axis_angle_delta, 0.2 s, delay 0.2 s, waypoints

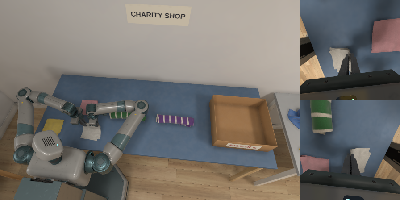R 411 -55 888, 0 12 -99, -100 -4 -1, 3. L 407 42 886, 0 -12 -99, 100 4 0, 8. Base. Camera -158 -568 2245, 53 7 -85, 11 -99 -2

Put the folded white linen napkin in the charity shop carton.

right position: 0.0 0.0 4.2; rotation: -0.25 0.96 0.11 0.8; gripper: 0.0
left position: 0.1 0.0 4.1; gripper: 0.6
base: 0.0 -0.1 0.0
